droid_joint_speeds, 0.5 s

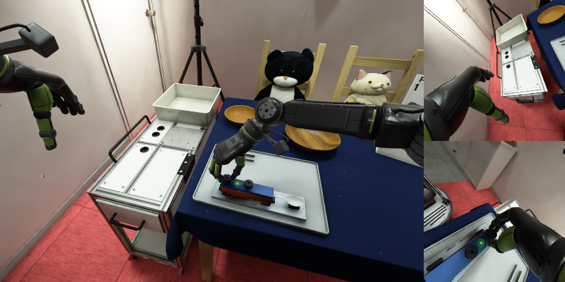R joints 99 40 -107 91 128 -55 -57, 469 -100 76, -1 0 -100, -8 100 0, 18, tips 15 30 124, 24 62 125, 6 64 125, -10 42 56, -22 41 51. L joints 98 55 -60 112 -103 101 -128, 461 242 295, 0 0 -100, -100 0 0, 96, tips 15 12 123, 21 -106 124, 4 -106 125, -13 -107 122, -28 -104 102. Torso joints 267. Base. Camera 106 -10 516, 77 -9 -63, -12 -99 0

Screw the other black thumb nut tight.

[0.61, -0.05, -0.79, 0.55, -0.81, 0.93, 1.92, 0.96, 0.000, 0.000, 0.000, 0.000, 0.000, 0.000, 0.000, 0.000, 0.000, 0.000, 0.000, 0.000, 0.000, 0.000, 0.000, 0.00, 0.00, 0.00, 0.00, 0.00, 0.00, 0.00, 0.00, 0.000, 0.000, 0.000, 0.000, 0.000, 0.000, 0.000, 0.000, 0.000, 0.000, 0.000, 0.000, 0.000, 0.000, 0.000, 0.002, 0.000, 0.000, 0.000]
